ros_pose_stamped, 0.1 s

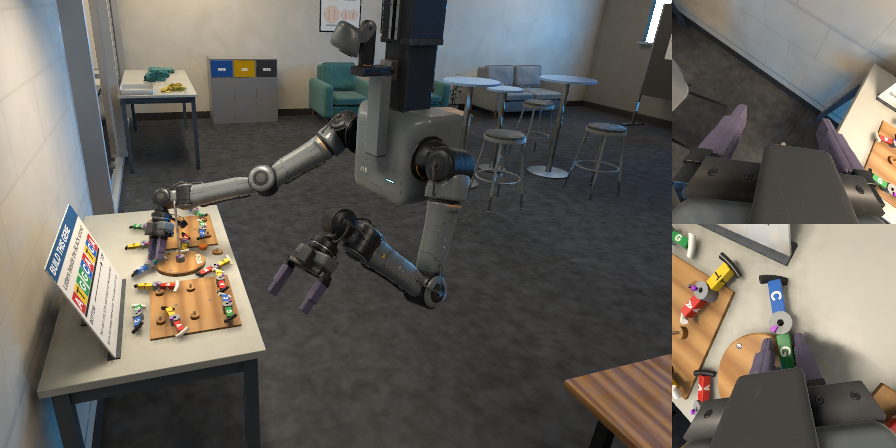R 680 -456 30, 35 41 -84, 44 -87 -24, 28. L 573 314 248, 73 18 -65, 24 -97 0, 94. Base. Camera 1034 1157 854, -52 -75 -40, -83 55 4
right_pose: {position: {x: 0.6798, y: -0.4555, z: 0.0302}, orientation: {x: -0.941, y: -0.192, z: -0.219, w: 0.174}}
right_gripper: {position: 0.0283}
left_pose: {position: {x: 0.5730, y: 0.3136, z: 0.2483}, orientation: {x: -0.903, y: -0.110, z: -0.413, w: 0.051}}
left_gripper: {position: 0.0940}
base: {forward: 0.0000, left: 0.0000, turn_left: 0.000}

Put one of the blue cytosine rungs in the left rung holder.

right_pose: {position: {x: 0.6799, y: -0.4558, z: 0.0304}, orientation: {x: -0.941, y: -0.192, z: -0.220, w: 0.173}}
right_gripper: {position: 0.0003}
